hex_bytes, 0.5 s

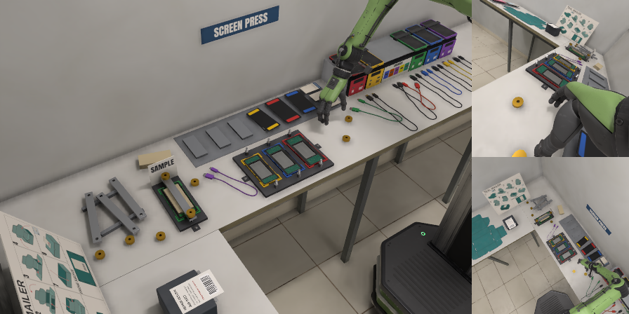R 347 1072 1309, 16 99 -4, -77 10 -63, 84, tips 15 -3 124, 24 96 125, 6 97 125, -10 40 66. Base. Camera 1128, 0 70 71, 100 1 0

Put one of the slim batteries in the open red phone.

7237588067DB82F8131EC800800800800800800800800800800800800800800800
